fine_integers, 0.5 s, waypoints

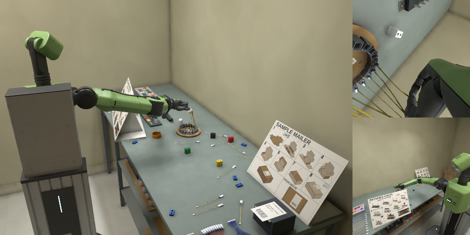R 366 -802 141, -32 -92 -24, 94 -27 -22, 0, tips 17 39 106, 19 51 108, 7 43 71, -10 40 63. Base. Camera -1382 -164 913, 87 -27 -41, -30 -95 -1
36649,-80167,14053,15549,14000,-14345,0,1736,3870,10623,1916,5147,10760,676,4321,7093,-994,4041,6287,0,0,0

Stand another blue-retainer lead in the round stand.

37439,-80199,13990,14891,14956,-16236,0,1756,4005,10558,1906,5030,10708,666,4317,7123,-996,4041,6319,7,0,6
